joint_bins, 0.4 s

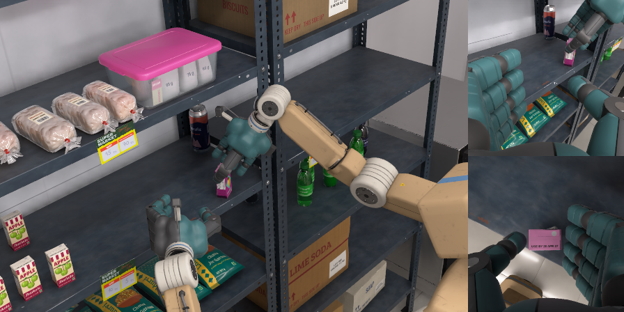R joints 92 7 45 24 -97 90, 776 10 1341, 50 25 -83, 45 -89 0, 56, tips 0 -42 180, 43 39 184, 14 39 184, -14 39 184, -43 39 184. L joints 36 63 105 94 -51 77, 648 262 1378, 72 -67 -19, -68 -74 1, 64, tips 0 46 180, 43 -44 183, 14 -44 183, -14 -44 183, -43 -44 183. Torso joints 589. Camera -362 987 2299, 64 -57 -52, -69 -72 -6

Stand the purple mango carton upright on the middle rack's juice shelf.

149 129 86 130 136 120 93 128 128 128 128 128 128 128 128 128 128 128 128 128 128 128 128 128 128 128 128 128 105 128 128 128 128 128 128 128 128 128 128 128 128 128 128 128 128
